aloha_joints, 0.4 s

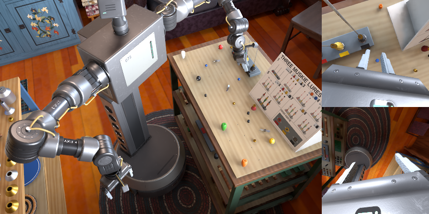R joints -40 122 21 131 -56 3 149, 364 -430 242, 0 0 -100, 0 -100 0, 110. L joints 85 86 -118 114 -43 -30 -45, 388 565 105, 35 17 -92, 44 -90 0, 32. Torso joints 805. Base. Camera 858 -604 1355, -44 41 -80, 76 64 -9
[1.487, 1.498, -2.065, 1.996, -0.755, -0.530, -0.782, 0.29, -0.706, 2.138, 0.362, 2.288, -0.983, 0.059, 2.605, 1.00, 0.805, 0.000, 0.000, 0.000]

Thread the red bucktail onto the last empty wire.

[1.541, 1.219, -2.106, 1.970, -0.845, -0.563, -0.542, 0.29, -0.709, 2.136, 0.361, 2.288, -0.981, 0.055, 2.604, 1.00, 0.807, 0.000, 0.000, 0.000]
